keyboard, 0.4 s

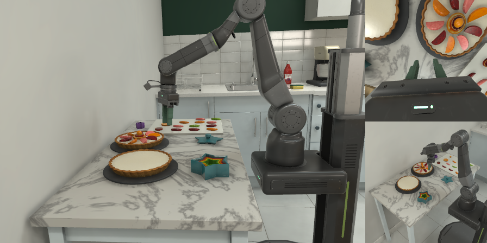R -73 268 1159, -7 100 -4, -44 0 90, 37. Base. Camera 381, -1 23 97, 100 4 0

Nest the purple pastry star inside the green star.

> a46 f1 w84 k1 e2 j2
